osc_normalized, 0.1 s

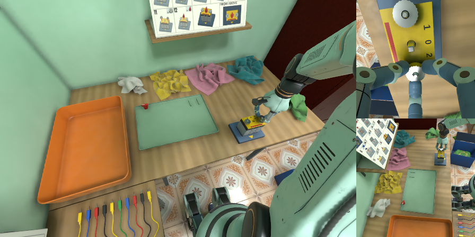R 336 -239 114, 0 0 -100, 84 -54 0, 20, tips 0 -18 146, 16 8 146, -15 8 146. Base. Camera 47 198 633, 55 -10 -83, -18 -98 0

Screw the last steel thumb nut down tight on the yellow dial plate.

[0.001, 0.000, -0.002, -0.001, -0.005, -0.340, 0.93, 0.000, 0.000, 0.000, 0.000, 0.000, 0.000, 0.000, 0.000, 0.000, 0.000, 0.000, 0.000]
